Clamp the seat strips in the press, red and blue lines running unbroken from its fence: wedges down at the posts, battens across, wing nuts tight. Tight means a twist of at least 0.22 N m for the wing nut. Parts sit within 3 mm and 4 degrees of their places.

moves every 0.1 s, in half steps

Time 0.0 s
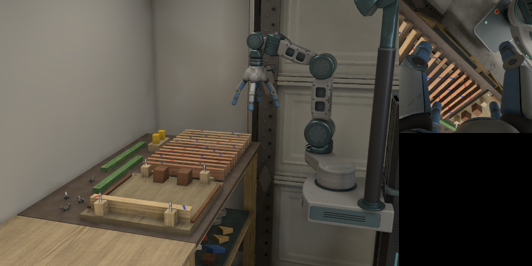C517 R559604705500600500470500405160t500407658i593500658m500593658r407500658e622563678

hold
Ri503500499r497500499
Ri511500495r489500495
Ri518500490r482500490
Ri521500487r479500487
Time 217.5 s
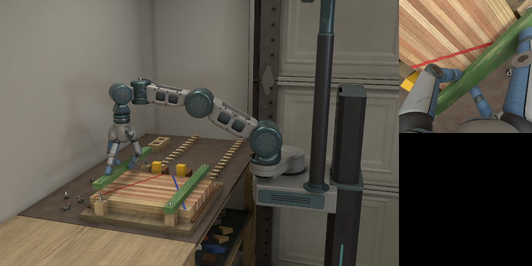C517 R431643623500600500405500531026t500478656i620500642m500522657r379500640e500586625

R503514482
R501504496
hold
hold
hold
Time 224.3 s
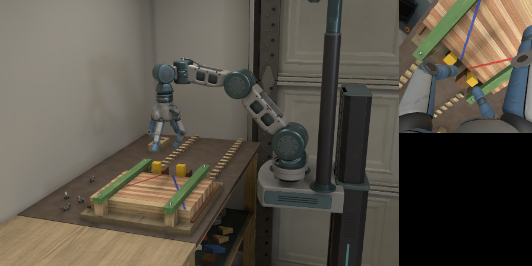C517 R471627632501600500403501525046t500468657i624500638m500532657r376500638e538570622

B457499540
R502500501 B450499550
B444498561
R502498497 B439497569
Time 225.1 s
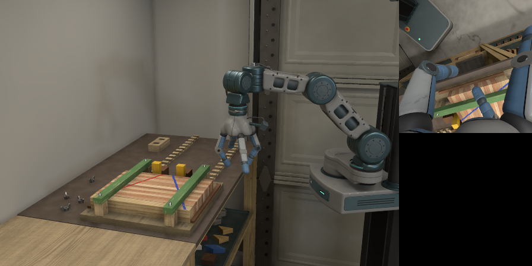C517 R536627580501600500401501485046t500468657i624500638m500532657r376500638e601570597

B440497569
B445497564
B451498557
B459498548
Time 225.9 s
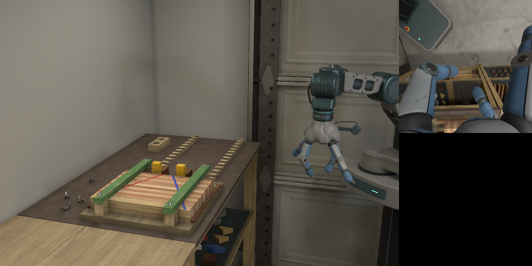C517 R592626561500600500409500459046t500468657i624500638m500532657r376500638e650570595

B509500513
B520500528
R499500497500500500500 B531501546
R502500497 B540502559
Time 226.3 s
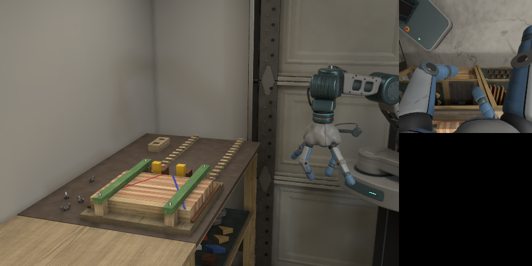C517 R590626552501600500412501453046t500468657i624500638m500532657r376500638e646570590

B547503567
B552504572
B556505576
R501500498 B558505577
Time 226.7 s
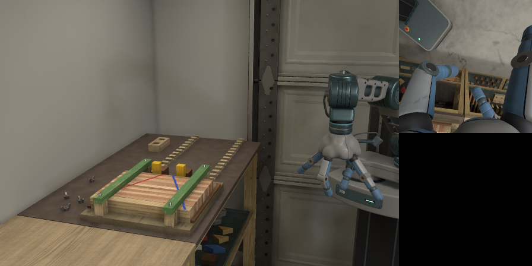C517 R595626523500600500423501436046t500468657i624500638m500532657r376500638e642570571

B557505574
B553504569
B548504562
B542503553
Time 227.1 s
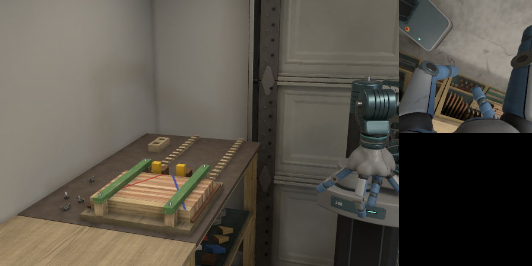C517 R606627493500600501439501421046t500468657i624500638m500532657r376500638e641570551

B534503541
R499500502 B523502527
B512501513
R498498503 B507501499
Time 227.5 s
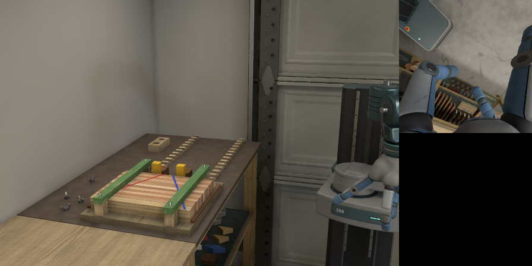C517 R612627481500600501446501416046t500468657i624500638m500532657r376500638e642570542

B513501488
B527501476
R495504497 B541500462
R492504497500502500500 B551499451
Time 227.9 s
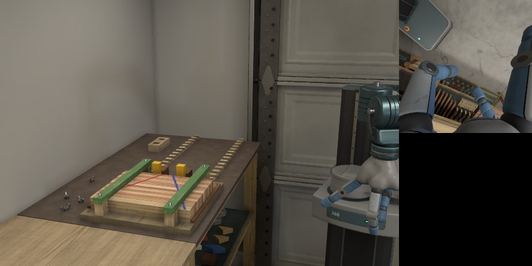C517 R599626474500600500442500418046t500468657i624500638m500532657r376500638e632570533

B557498444
B559497443
B558497444
B553497450
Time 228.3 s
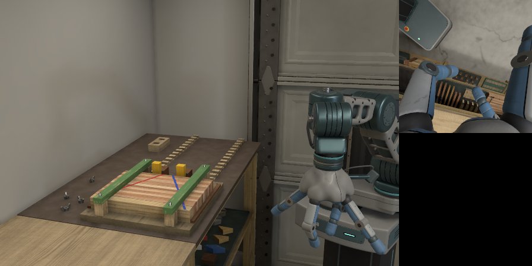C517 R563627461500600500430500429046t500468657i624500638m500532657r376500638e606570514

B545498458
B533498469
B519499482
B507499492
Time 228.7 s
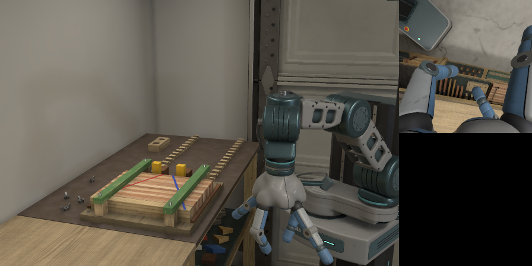C517 R541627457500600500423501436046t500468657i624500638m500532657r376500638e588570506

R506496502 B502499494
B504499486
B507499474
R494502501 B510499463
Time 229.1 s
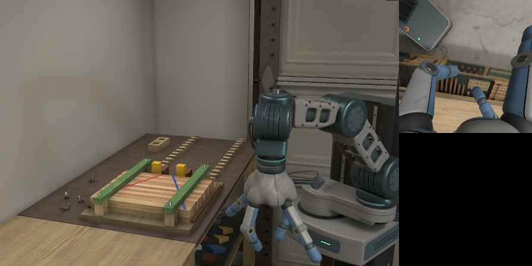C517 R537626458500600500421500439046t500468657i624500638m500532657r376500638e584570505

B512499455
B515498448
R497502501 B517498441
B519498436
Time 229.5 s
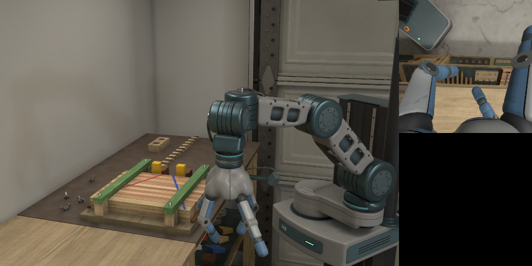C517 R516626466500600500413500451046t500468657i624500638m500532657r376500638e569570506

B520498432
B521498427
B522498423
B522498421
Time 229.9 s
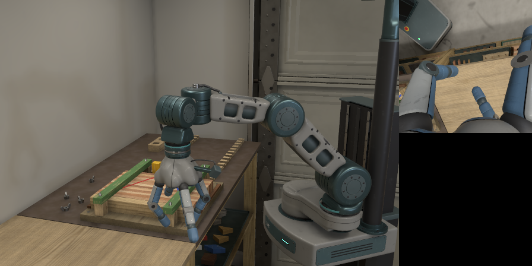C517 R485627487500600500403500474046t500468657i624500638m500532657r376500638e548570512

R499500502 B522497421
B523497421
B522498424
B521498428
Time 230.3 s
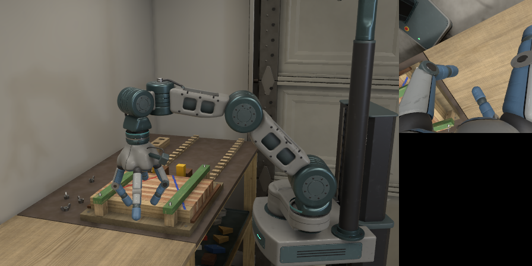C517 R459627514500600500400500498046t500468657i624500638m500532657r376500638e526570523

B520498429
B519498432
B517498439
B515498446
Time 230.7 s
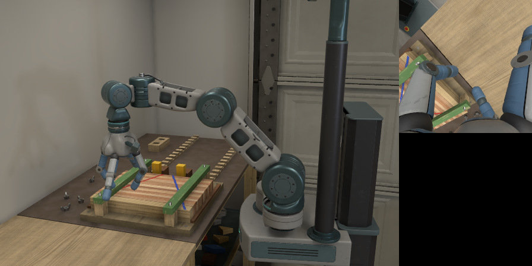C517 R445627538500600500401500517046t500468657i624500638m500532657r376500638e511570536

R501498498 B513498454
B511498461
B508499470
R501498498 B505499479
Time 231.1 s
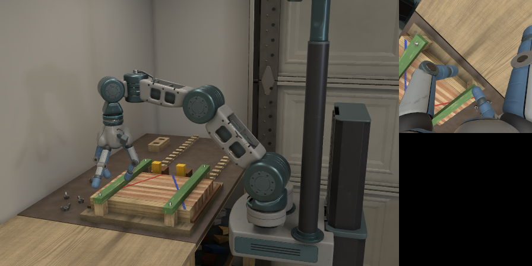C517 R437627558500600500405500530046t500468657i624500638m500532657r376500638e503570545

R502498497 B503499487
hold
hold
hold
